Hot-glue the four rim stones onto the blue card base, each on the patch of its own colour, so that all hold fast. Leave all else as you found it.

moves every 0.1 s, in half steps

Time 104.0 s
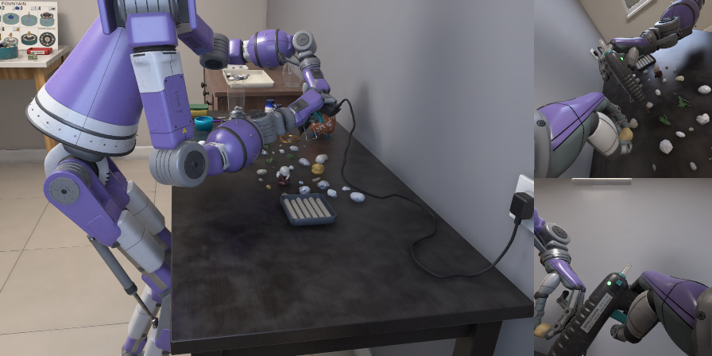C523 R546582568568540562551414501023t515520624i521560625m505554624r488561620e459588477 L540594602500600500461500592017t514469624i524437625m507438625r490457555e463555638

R498498499 B477504500
B466506500
B456508501
B447510501
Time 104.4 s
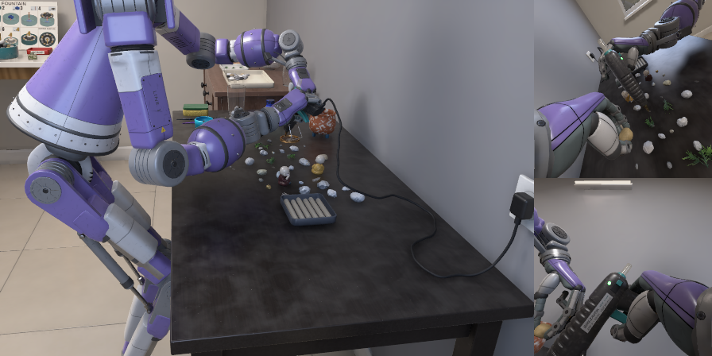C523 R533582569567540562551414501023t515520624i521560625m505554624r488561620e446588477 L527595602499600500461499592017t514469624i524437625m507438625r490457555e450555638

B439511501
B435512501
B432513501
B434513500
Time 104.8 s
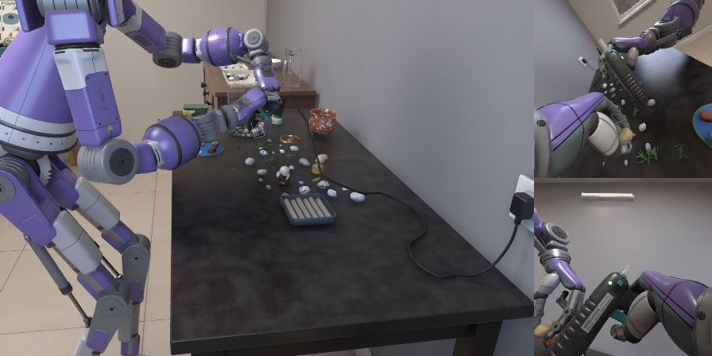C523 R505582570567540562550414501023t515520624i521560625m505554624r488561620e419588478 L500594603500600500461500592017t514469624i524437625m507438625r490457555e422555639

Rt501514498r499501501 B436512500
B441511501
B447509501
Ri500494499r500498500 B456508501
